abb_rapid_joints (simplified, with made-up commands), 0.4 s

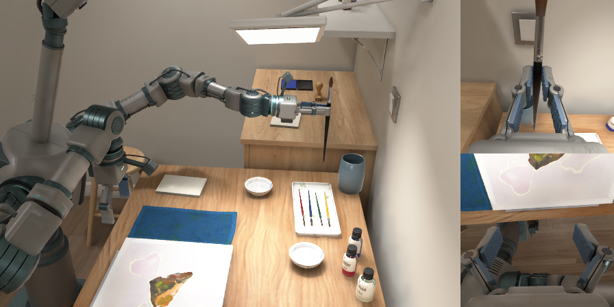R joints 140 53 -74 115 -53 116 -106, 391 -230 237, 0 0 -100, 0 -100 0, 96. L joints 138 31 -116 71 28 -37 89, 868 242 303, 100 5 -5, 5 -100 -1, 12. Torso joints 119. Base. Camera 780 -1048 867, -13 86 -49, 99 15 -1
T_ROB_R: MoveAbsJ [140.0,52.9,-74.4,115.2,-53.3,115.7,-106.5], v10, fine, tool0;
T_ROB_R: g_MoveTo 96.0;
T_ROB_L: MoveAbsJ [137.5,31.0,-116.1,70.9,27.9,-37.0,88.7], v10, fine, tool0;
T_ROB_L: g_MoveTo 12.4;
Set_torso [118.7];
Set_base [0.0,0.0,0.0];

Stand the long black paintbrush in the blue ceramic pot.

T_ROB_R: MoveAbsJ [140.3,52.9,-74.4,115.1,-53.1,115.7,-106.4], v10, fine, tool0;
T_ROB_L: MoveAbsJ [126.8,27.4,-108.2,52.1,-0.2,-27.0,104.9], v200, fine, tool0;
T_ROB_L: g_MoveTo 0.2;
Set_torso [117.8];
Set_base [0.0,0.3,0.0];
